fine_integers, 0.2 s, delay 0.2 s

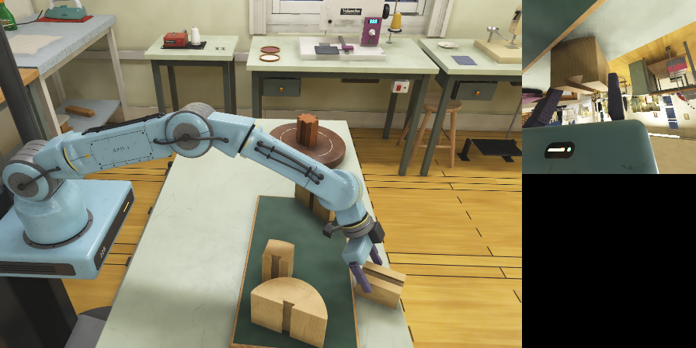R 846 -122 906, 49 -23 -84, 44 90 1, 72. Base. Camera 617 -739 1558, -4 82 -57, 100 5 0
84550,-12167,90629,5818,25119,-1556,7200,0,0,0

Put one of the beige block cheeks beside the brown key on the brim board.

85343,-13091,88713,5824,25082,-1534,7200,1,11,0
